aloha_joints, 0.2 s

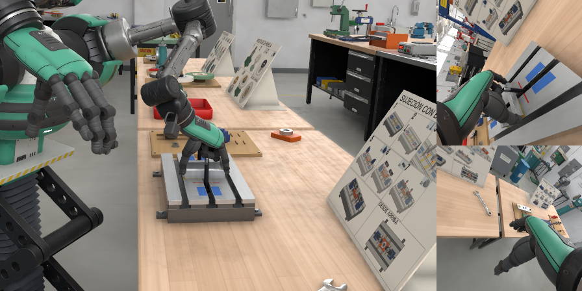R joints 116 90 -77 112 -93 83 -158, 467 -401 258, 0 1 -100, 100 0 0, 96, tips 15 -12 123, 21 106 124, 4 106 125, -13 107 122, -28 104 102. L joints 123 20 -117 112 78 -98 111, 450 101 59, -18 31 -93, -87 -50 1, 58, tips 14 2 124, 15 -97 126, 7 -45 63, -10 -43 55, -22 -42 51. Torso joints 201. Base. Camera 880 -943 437, -34 90 -27, 93 37 4
[2.144, 0.353, -2.050, 1.961, 1.364, -1.709, 1.932, 0.60, 0.014, 0.002, 0.124, 0.015, -0.097, 0.126, 0.007, -0.045, 0.063, -0.010, -0.043, 0.055, -0.022, -0.042, 0.051, 2.027, 1.563, -1.336, 1.948, -1.615, 1.448, -2.753, 1.00, 0.015, -0.012, 0.123, 0.021, 0.106, 0.124, 0.004, 0.106, 0.125, -0.013, 0.107, 0.122, -0.028, 0.104, 0.102, 0.201, 0.000, 0.000, 0.000]

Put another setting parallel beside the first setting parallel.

[2.143, 0.353, -2.050, 1.959, 1.364, -1.707, 1.930, 0.63, 0.014, 0.005, 0.124, 0.015, -0.099, 0.126, 0.007, -0.045, 0.063, -0.011, -0.043, 0.055, -0.022, -0.042, 0.051, 2.028, 1.563, -1.337, 1.948, -1.615, 1.448, -2.753, 1.00, 0.015, -0.012, 0.123, 0.021, 0.106, 0.124, 0.004, 0.106, 0.125, -0.013, 0.107, 0.122, -0.028, 0.104, 0.102, 0.201, 0.000, 0.000, 0.000]
